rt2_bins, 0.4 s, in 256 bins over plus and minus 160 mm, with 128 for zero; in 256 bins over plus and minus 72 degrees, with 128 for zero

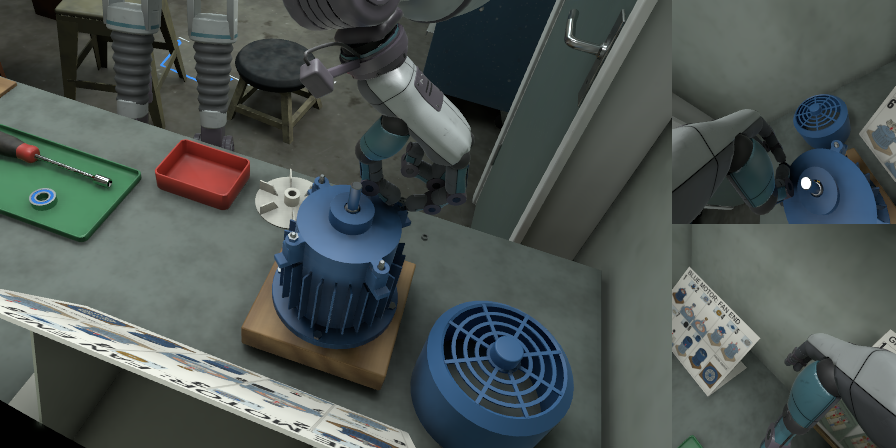R 682 -70 364, 0 0 -100, 100 0 0, 119, tips 21 -14 152, 30 130 154, 6 130 155. L 654 439 181, -1 -6 -100, -11 -99 7, 0, tips 25 -45 134, 27 -72 136, 9 -56 80. Base. Camera 1102 329 621, -68 6 -73, -4 99 12

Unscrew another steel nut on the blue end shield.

0 128 128 128 128 128 128 0 128 128 128 128 128 128 128 128 128 128 128 128 128 128 127 248 128 130 128 128 126 128 128 128 130 128 128 128
